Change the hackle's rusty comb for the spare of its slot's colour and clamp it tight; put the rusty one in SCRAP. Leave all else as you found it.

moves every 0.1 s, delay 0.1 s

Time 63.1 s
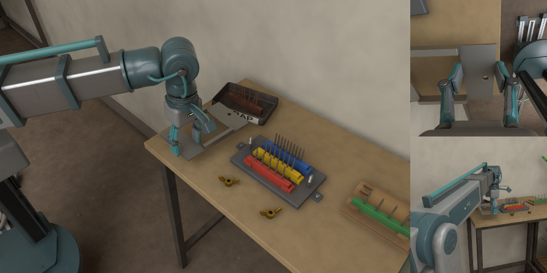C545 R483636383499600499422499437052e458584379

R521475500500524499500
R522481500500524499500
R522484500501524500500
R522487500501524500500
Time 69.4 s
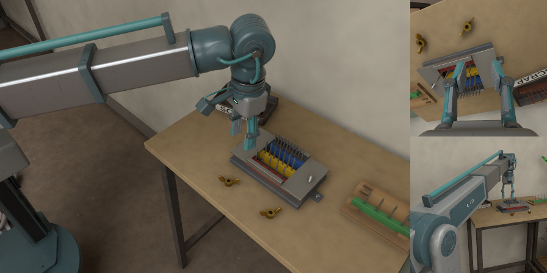C545 R514625372500600500457500590040e488573369

R485528477500522500497
R487525480500518500500
R490520485500513500500
R494512491500508500500
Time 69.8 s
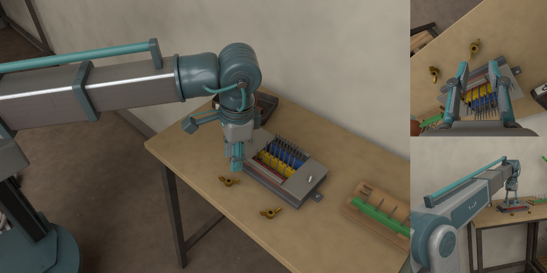C545 R509633365500600500477500597033e484579364

hold
hold
hold
hold
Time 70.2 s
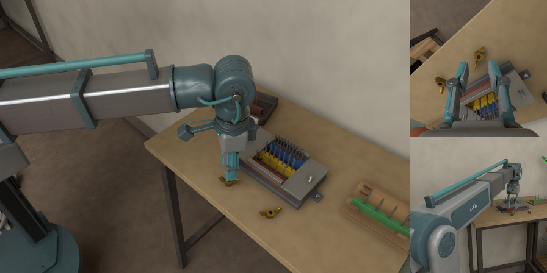C545 R508636363500600500484500599033e483582362

R500509500499499500500
R499517500
R499524500
R499525500
R500522500
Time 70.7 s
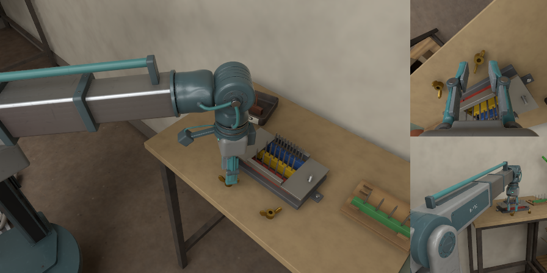C545 R508641363500600499484501599033e482586362

R500519500
hold
R500505500
hold
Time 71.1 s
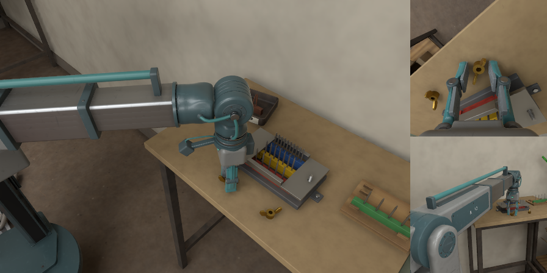C545 R507647363500600499483501599033e482591362

R500501500500500500467
hold
hold
hold
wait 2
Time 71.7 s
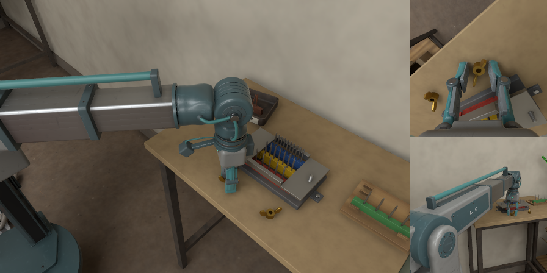C545 R507648363500600499483501599032e482592362

hold
hold
hold
hold
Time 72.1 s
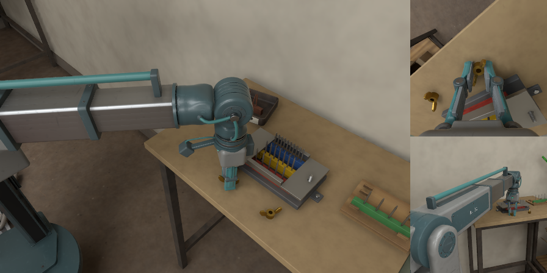C545 R507648363500600499483501599017e482592362

hold
hold
R501488501
R502476504500502500500
R507464512500507500500
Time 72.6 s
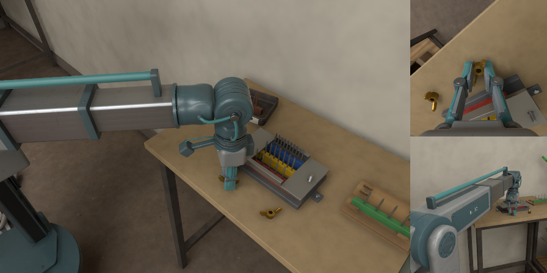C545 R508647363500600499483501599017e482591362

R512460521500514500500
R517464529500519500500
R519471533500521501500
R520480535501522500500
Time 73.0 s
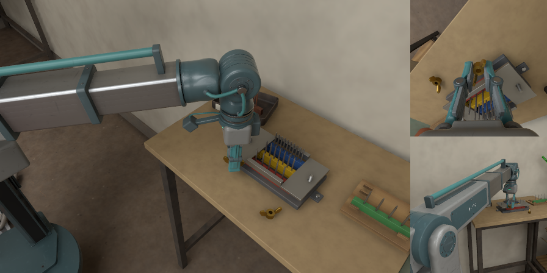C545 R511635369500600499496501600017e486581367

R520487535501523500500
R519493535500523500500
R518499532500522500500
R515505526500517500500
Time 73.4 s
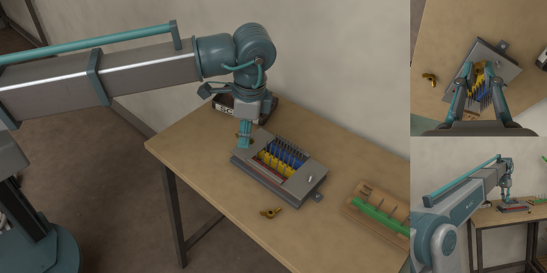C545 R518629382500600499526501597017e495576380

R511510518501512500500
R506509510
hold
R501501502500501500500
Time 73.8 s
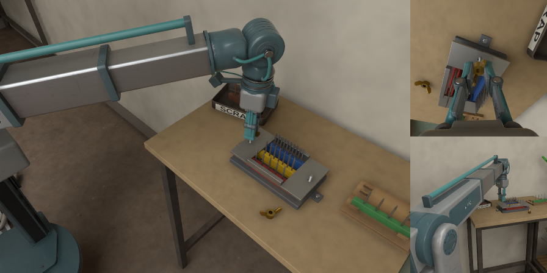C545 R522632387499600500538500592017e498578383

hold
hold
hold
R499503500
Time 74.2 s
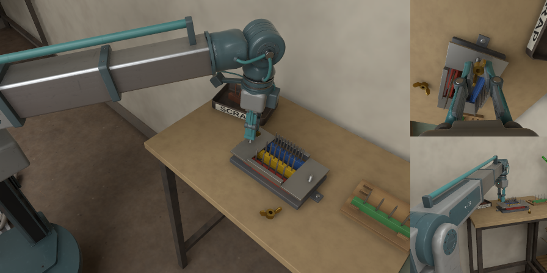C545 R522632388499600500539500592017e498578384

R499507500
R499510500500501499500
R499510500
R499509500
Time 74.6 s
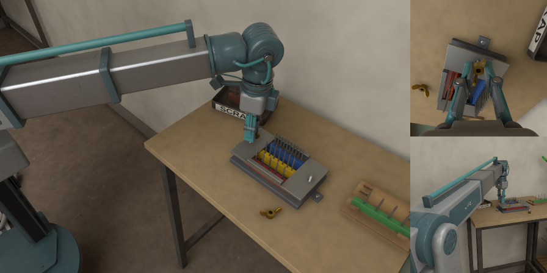C545 R522634388500600500539500592017e498580384

R500508500500500500500
hold
hold
hold
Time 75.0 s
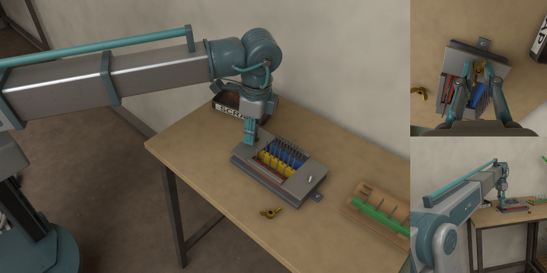C545 R522637388500600500540500592017e497582384

hold
hold
R499500500500517500500
R499500500500535501500
R499500500500548501500
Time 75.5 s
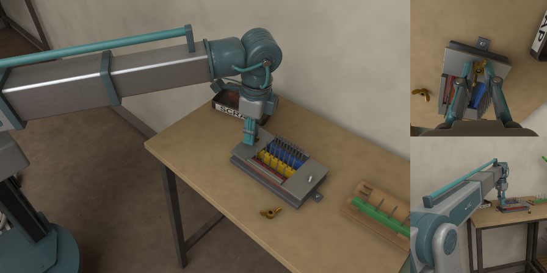C545 R522637388500600500553500585017e497582384

R499500500500550500500
R499500500500537500500
R499500500500521500516
hold
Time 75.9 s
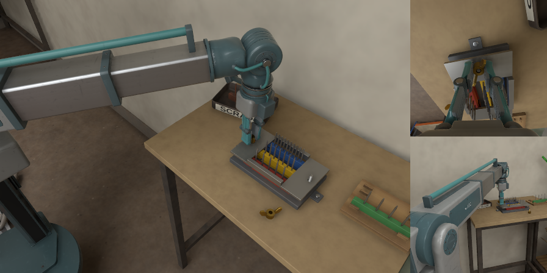C545 R522637388500600500584500555017e497582384

hold
hold
hold
hold
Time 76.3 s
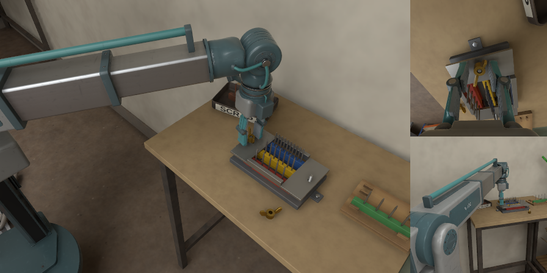C545 R522637388500600500586500551033e497582384

R500498500
R501489500500499500500
R502479499500498500483
R507474498500492500500
R513476497500487500467
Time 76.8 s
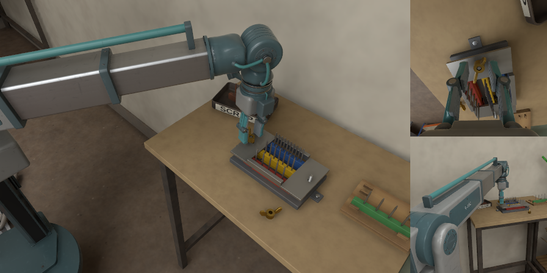C545 R522633388500600500585500552032e498577384

R517487496500482500500
R517500495500482500500
R512513497500486500500
R507520498
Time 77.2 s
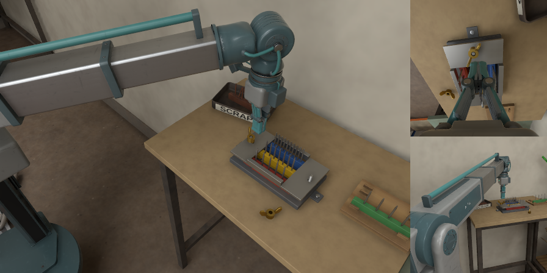C545 R527629386500600500574500567000e503576383

R502517500
hold
hold
hold
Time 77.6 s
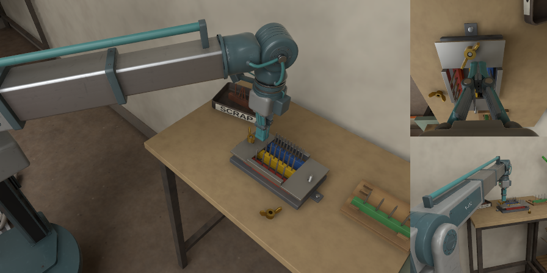C545 R528634386500600500571500571000e503579383

hold
R498500493
R494500487
R487500482
R479500484
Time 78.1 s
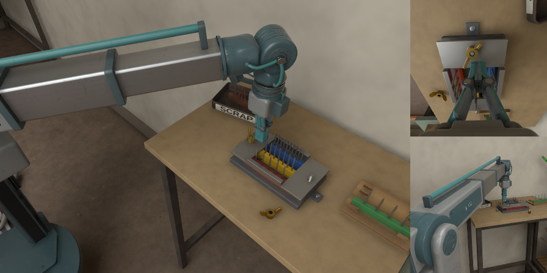C545 R528634384500600500571500571000e503579381

R470500492
R466500504
R471500520
R481500531
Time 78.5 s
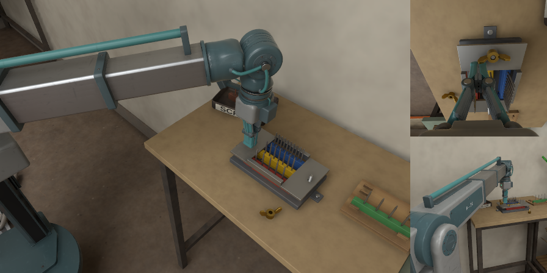C545 R519634381501600500571500570000e494580378

R499500536
R515501535
R529501524
R536501512
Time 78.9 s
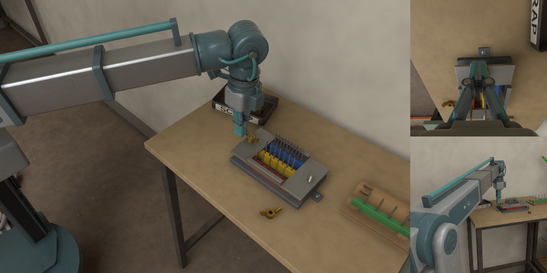C545 R517634391500600499571500570000e492580387

R536500493
R530500478
R515500467
R500501463
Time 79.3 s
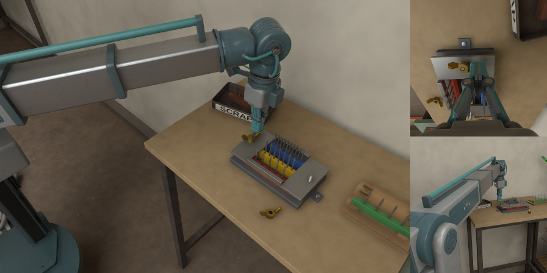C545 R529634391500600500571500570000e504579385

R482501467
R470500477
R463500492
R464500509
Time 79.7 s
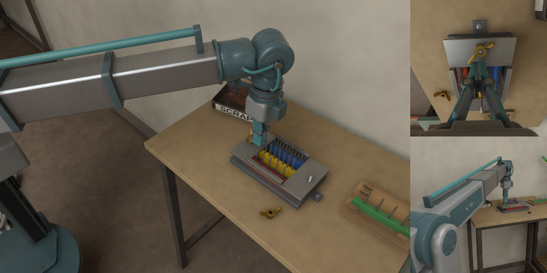C545 R525634381500600500571500570000e500580378

R474500525
R486500534500500501500
R504500536
R519500533
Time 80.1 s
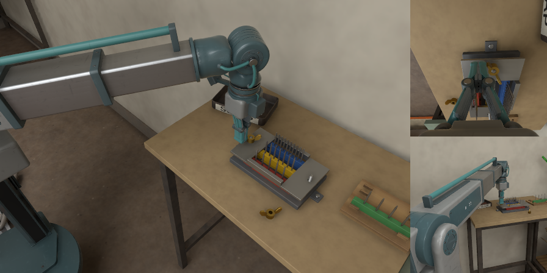C545 R515634387500600500571500570000e490580383

R532501520
R537501507
R534501487
R526500473
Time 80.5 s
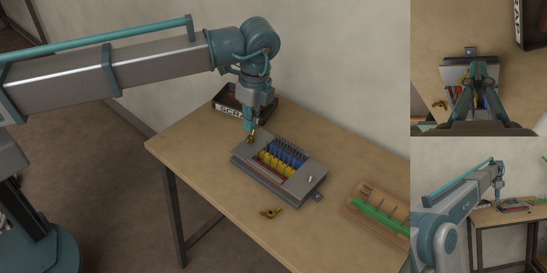C545 R523634395500600500571500570000e499580390

R510500465
R494500463
R477500470
R467500481
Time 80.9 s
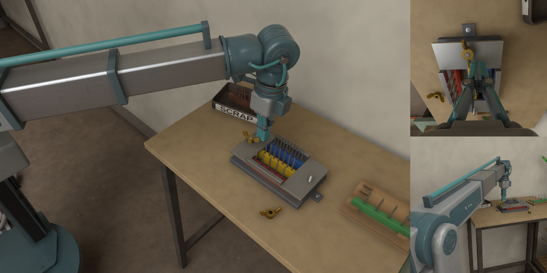C545 R528634385500600500571500570000e504580382

R463501498
R466501514
R478500528
R491500536
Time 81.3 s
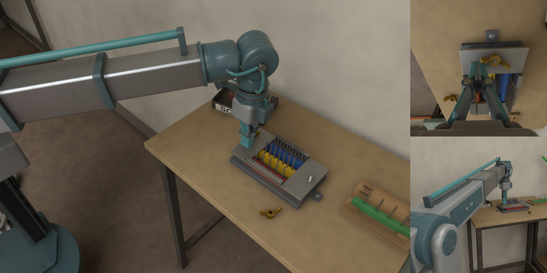C545 R518635382500600500571500570000e493580379

R510500536
R524501530
R534500515
R537500500
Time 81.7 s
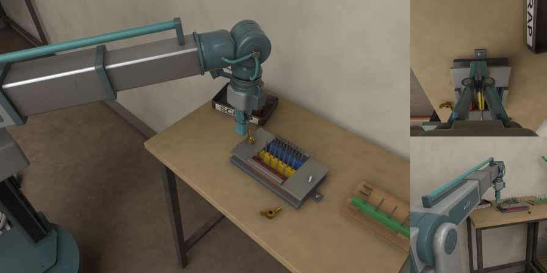C545 R518635393500600500571500570000e494580389

R532500482
R521501470
R505501464
R488501464
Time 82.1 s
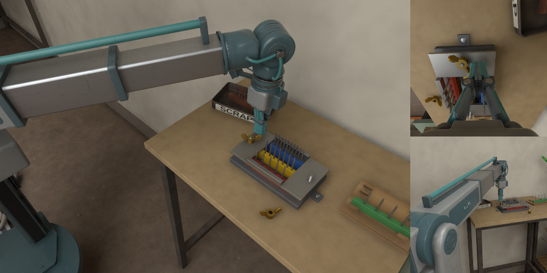C545 R529635390500600500571500570000e504580386

R473500474
R464500486
R463500504
R469500519
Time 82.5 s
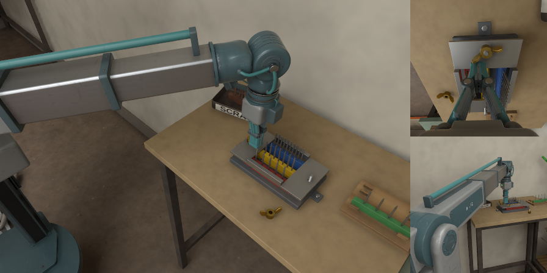C545 R521635381500600500571500570000e495580378

R483500532
R498500537
R516500533
R528501524
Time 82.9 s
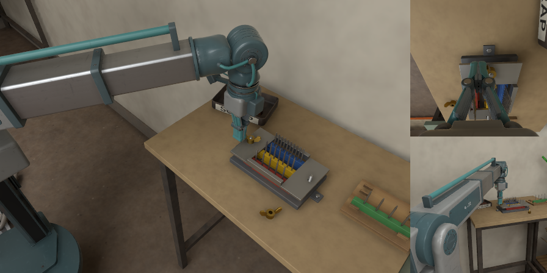C545 R515635389500600500571500570000e491580385

R532500511
R531501499
R523500489
R515500486
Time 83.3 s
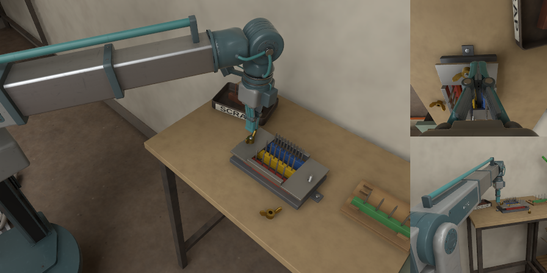C545 R524635394499600500571501570000e500580390

R508500489
hold
hold
hold
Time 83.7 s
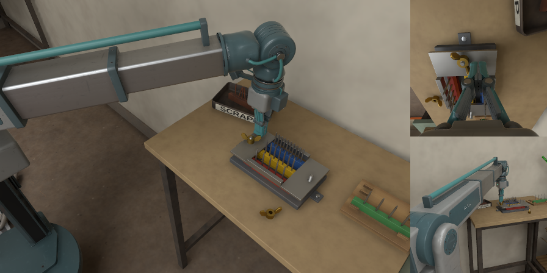C545 R528635391500600500571500570000e504580387

hold
hold
R500501499
hold
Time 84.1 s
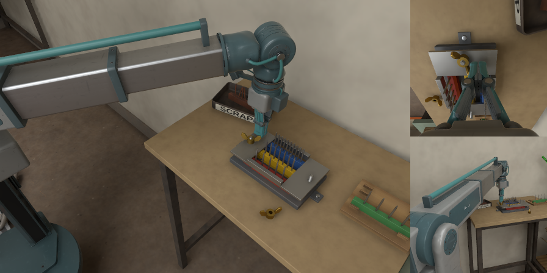C545 R528635391500600500571500570000e504580387

hold
hold
hold
R500489499
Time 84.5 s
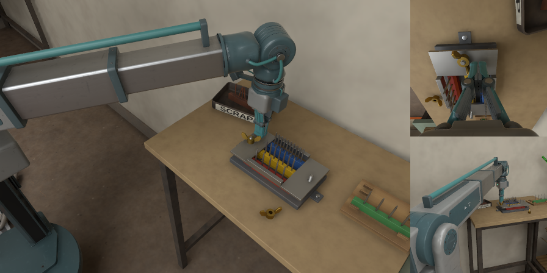C545 R528635390500600500571500570000e504581386

R500477497500499500510
R500465487500496500507
R500461474500491500512
R501469458500485500500
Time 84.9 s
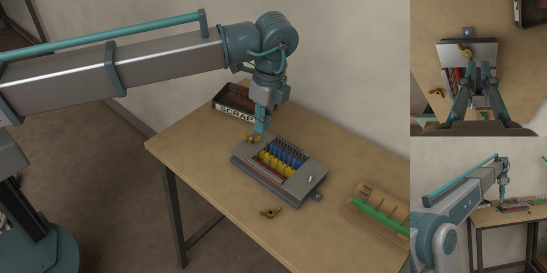C545 R528627388500600500569500572008e504575385

R501482446500481500514
R501497439500479500500
R501507437500478500508
R501514437500478500500
